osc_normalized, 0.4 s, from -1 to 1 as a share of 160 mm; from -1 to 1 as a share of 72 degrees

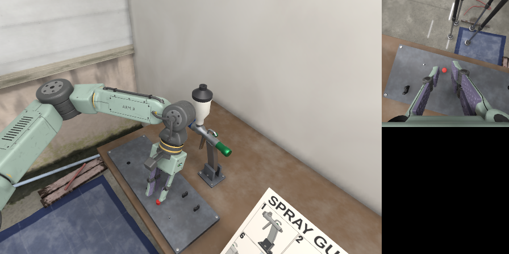R 619 -53 895, -37 -13 -92, -34 94 0, 27. Base. Camera 479 -380 1466, 45 60 -67, 83 -56 5

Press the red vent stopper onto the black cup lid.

[-0.002, -0.004, -0.023, 0.000, 0.000, 0.000, 0.55, 0.000, 0.000, 0.000]
